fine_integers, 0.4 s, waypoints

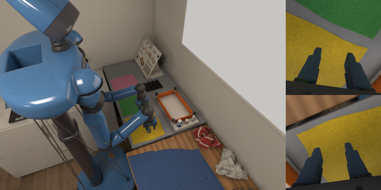R 396 -170 97, 12 9 -99, -96 28 -9, 42. L 429 27 79, 5 -4 -100, 99 16 4, 44. Base. Camera 80 -816 1133, 28 66 -70, 91 -42 -4
39640,-16979,9676,-18021,23856,-65,4193,42885,2720,7903,19949,23464,-8,4377,0,0,0

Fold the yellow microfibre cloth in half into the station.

38176,-16095,6284,-21169,23095,-17,4193,40033,1501,6248,22987,21294,-42,4377,-1,4,0
